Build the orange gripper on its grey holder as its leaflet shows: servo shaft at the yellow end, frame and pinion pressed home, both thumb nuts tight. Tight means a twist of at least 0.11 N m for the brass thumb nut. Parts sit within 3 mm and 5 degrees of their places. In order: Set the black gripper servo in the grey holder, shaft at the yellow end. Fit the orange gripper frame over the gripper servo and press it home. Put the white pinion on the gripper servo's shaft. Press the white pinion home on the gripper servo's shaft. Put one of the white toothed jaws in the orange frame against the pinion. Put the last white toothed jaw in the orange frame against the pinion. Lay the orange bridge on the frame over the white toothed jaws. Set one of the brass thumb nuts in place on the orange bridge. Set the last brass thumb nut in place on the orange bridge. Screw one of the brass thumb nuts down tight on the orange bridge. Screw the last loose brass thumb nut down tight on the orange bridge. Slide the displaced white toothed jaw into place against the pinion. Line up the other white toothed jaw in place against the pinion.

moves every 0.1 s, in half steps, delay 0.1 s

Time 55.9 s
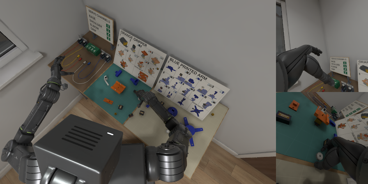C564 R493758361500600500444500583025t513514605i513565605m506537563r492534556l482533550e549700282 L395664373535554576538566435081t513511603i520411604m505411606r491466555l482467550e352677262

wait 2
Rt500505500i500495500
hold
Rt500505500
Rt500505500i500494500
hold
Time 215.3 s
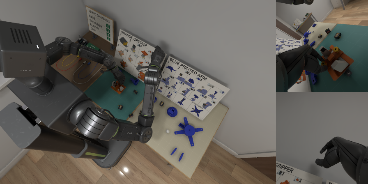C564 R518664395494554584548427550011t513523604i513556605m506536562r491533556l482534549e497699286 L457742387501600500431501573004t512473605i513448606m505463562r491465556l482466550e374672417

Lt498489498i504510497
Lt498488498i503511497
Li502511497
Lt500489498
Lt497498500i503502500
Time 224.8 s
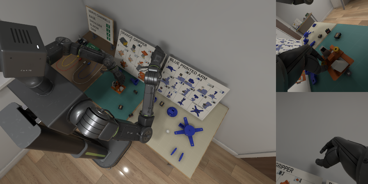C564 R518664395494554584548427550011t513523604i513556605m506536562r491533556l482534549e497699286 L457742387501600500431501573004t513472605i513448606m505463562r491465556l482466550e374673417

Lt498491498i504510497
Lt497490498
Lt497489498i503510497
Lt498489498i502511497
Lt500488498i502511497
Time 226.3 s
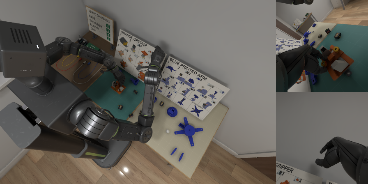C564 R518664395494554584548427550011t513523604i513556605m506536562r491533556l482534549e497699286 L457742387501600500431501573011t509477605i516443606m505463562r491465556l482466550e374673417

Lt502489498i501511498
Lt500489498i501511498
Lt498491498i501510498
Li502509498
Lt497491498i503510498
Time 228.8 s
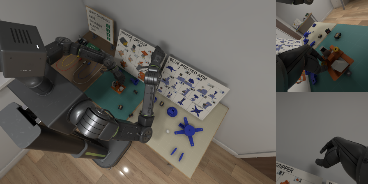C564 R518664395494554584548427550011t513523604i513556605m506536562r491533556l482534549e497699286 L457742387501600500431501573005t512473605i513448606m505463562r491465556l482466550e374673417

Li504510497
Lt497489498i504510497
Lt498488498i503511497
Li502511497
Li500511497
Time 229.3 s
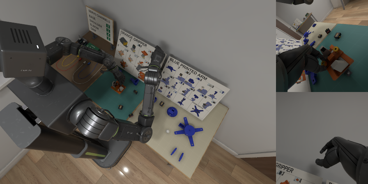C564 R518664395494554584548427550011t513523604i513556605m506536562r491533556l482534549e497699286 L457743387501600500431501573002t507471605i519450606m505463562r491465556l482466550e374673417

Lt497499500i503501500
Lt495502500i504498500
Li504497500
Lt499504500i500495500
Lt506506500i494493500
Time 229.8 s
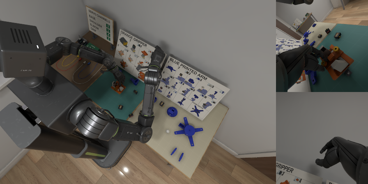C564 R518664395494554584548427550011t513523604i513556605m506536562r491533556l482534549e497699286 L457743387501600500431501573001t500471605i525451606m505463562r491465556l482466550e374673417

Lt511507500i489494500
Lt512505499i489496500
Lt508500499i493501500
Lt504493499i498507499
Lt501489498i501512498
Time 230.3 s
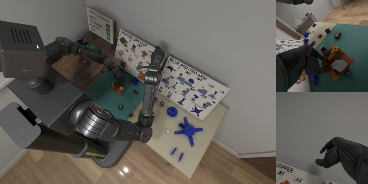C564 R518664395494554584548427550011t513523604i513556605m506536562r491533556l482534549e497699286 L457743387501600500431501573011t513477605i513443606m505463562r491465556l482466550e374673417

Lt498490498i501511498
hold
Lt498492498i502509497
hold
Lt498491498i503509497
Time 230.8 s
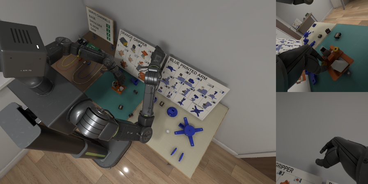C564 R518664395494554584548427550011t513523604i513556605m506536562r491533556l482534549e497699286 L457743387501600500431501573005t512473604i513448606m505463562r491465556l482466550e374673417

hold
Lt498490498i503510498
hold
Lt499490498i502510497
Lt498500500i502501500
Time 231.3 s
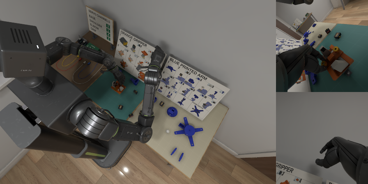C564 R518664395494554584548427550011t513523604i513556605m506536562r491533556l482534549e497699286 L457743387501600500431501573003t508472605i517449606m505463562r491465556l482466550e374673417

Lt497502500i502498500
Lt497504500i503496500
Lt499504500i501496500
Lt503504500i498496500
Lt507503500i494497500
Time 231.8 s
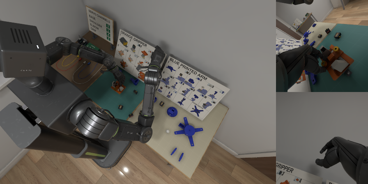C564 R518664395494554584548427550011t513523604i513556605m506536562r491533556l482534549e497699286 L457743387501600500431501573008t505475605i521446606m505463562r491465556l482466550e374673417

Lt508502500i492498500
Lt506500499i494501499
Lt503495499i498506499
Lt501490498i500510498
Lt500488498i501512498
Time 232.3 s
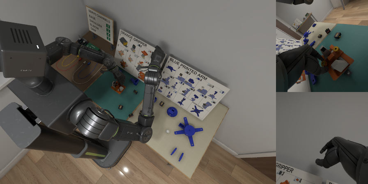C564 R518664395494554584548427550011t513523604i513556605m506536562r491533556l482534549e497699286 L457743387501600500431501573010t513476604i513445606m505463562r491465556l482466550e374673417

Lt498491498
hold
Li502509497
hold
hold
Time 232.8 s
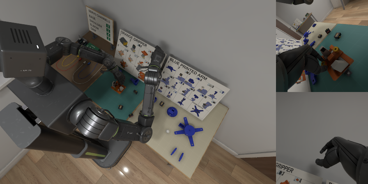C564 R518664395494554584548427550011t513523604i513556605m506536562r491533556l482534549e497699286 L457743387501600500431501573004t512473604i513448606m505463562r491465556l482466550e374673417

Lt499491498
hold
Li502509498
hold
Lt499502500i501498500
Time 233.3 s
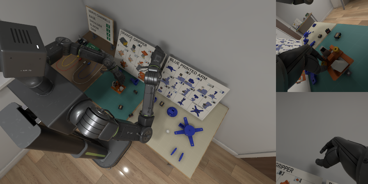C564 R518664395494554584548427550011t513523604i513556605m506536562r491533556l482534549e497699286 L457743387501600500431501573004t511472605i514448606m505463562r491465556l482466550e374673417

Lt499505500i501495500
Lt499505500
Lt501504500i500497500
Lt502502500i498499500
Lt503501500i497499500
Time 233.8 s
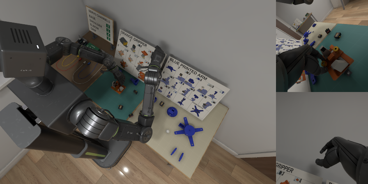C564 R518664395494554584548427550011t513523604i513556605m506536562r491533556l482534549e497699286 L457743387501600500431501573012t511477605i515443606m505463562r491465556l482466550e374673417

Lt503499500i498501500
Lt502496499i499504499
Lt501491499i500509499
Lt500488498i501512498
Lt498490498i502510498
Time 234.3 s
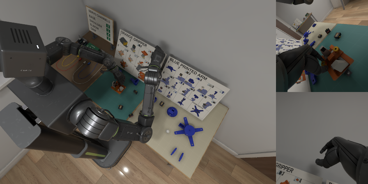C564 R518664395494554584548427550011t513523604i513556605m506536562r491533556l482534549e497699286 L457743387501600500431501573006t514473604i513447606m505463562r491465556l482466550e374673417

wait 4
Lt499492498
Li501509497
hold
hold
Lt501492498i500508498
Lt501497499i500502499
Lt500504500i500496500
Lt500505500i501495500
Li500496500
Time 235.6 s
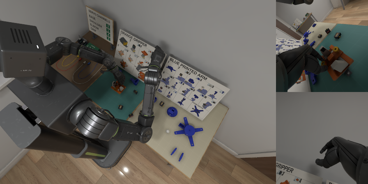C564 R518664395494554584548427550011t513523604i513556605m506536562r491533556l482534549e497699286 L457743387501600500431501573006t513474605i513447606m505463562r491465556l482466550e374673417

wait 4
Lt500501500r500501500l500501500
hold
Lt500497500i499504500
Lt501494500i500507500
Lt500494500
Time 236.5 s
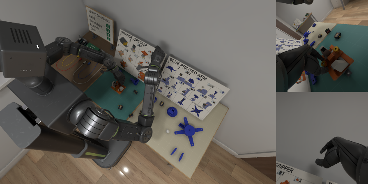C564 R518664395494554584548427550011t513523604i513556605m506536562r491533556l482534549e497699286 L457743387501600500431501573010t512477605i513445606m505463562r492466556l482467550e374673417

Lt500495500i501508500
Lt500498499i500505498
Lt501494498i501509497m500500499r500500498l501500499
Lt501492497i501510496m500500497l501500498
Lr500500497
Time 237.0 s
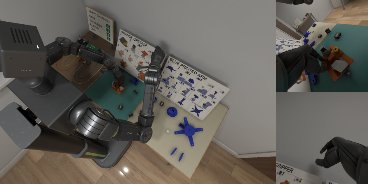C564 R518664395494554584548427550011t513523604i513556605m506536562r491533556l482534549e497699286 L457743387501600500431501573005t512474604i513449606m505463561r492466555l482467549e374673417

Lm500500497l501500498
Lm500500497r500500498l500500498
Lr500500498l500500498
hold
Lm500500497r500500498l500500498
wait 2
Lr500499498l500499499
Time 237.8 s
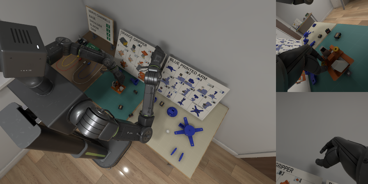C564 R518664395494554584548427550011t513523604i513556605m506536562r491533556l482534549e497699286 L457743387501600500431501573005t512473604i513449606m505463555r492467551l482467545e374673417

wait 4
Lt501496499i501504499m500500501r500500501l500500501
Lt500504500i500496500m500500502r500500502
Lt500505500i500495500l500500502
Lm500500502r500500502
Lt501502500i499498500m500500502r500501502l500501502
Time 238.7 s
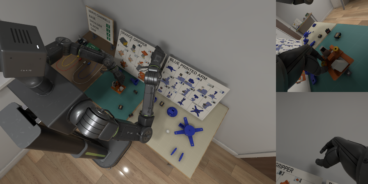C564 R518664395494554584548427550011t513523604i513556605m506536562r491533556l482534549e497699286 L457743387501600500431501573011t512477604i513445606m505463556r492466551l482466546e374673417

Lm500500502
Lt501499500i499501500m500500502r500500502
Lt501496500i501505500l501500501
Lt500491499i501510499
Lt500488498i502512498m500500501
Lt498490498i502511497
Ll500500501
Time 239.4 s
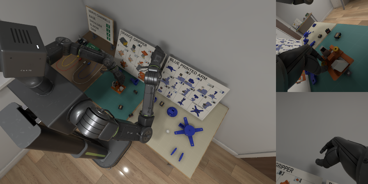C564 R518664395494554584548427550011t513523604i513556605m506536562r491533556l482534549e497699286 L457743387501600500431501573005t513473604i513448606m505463559r492466553l482467548e374673417

Lt498491498
Lt498491498i503510497r500500501
Lt497490498i503511497m500500501
Lt497489498i503511497
Li502511497
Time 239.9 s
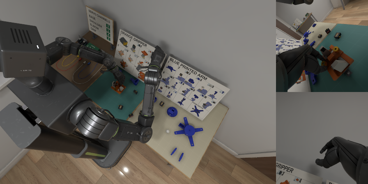C564 R518664395494554584548427550011t513523604i513556605m506536562r491533556l482534549e497699286 L457743387501600500431501573004t509472605i516449606m505463560r492466554l482467549e374673417

Lt500488498i502511497
Lt501489498i501511497
Lt497498499i503502499
Lt495501499i504499499
Lt495502500i504498500
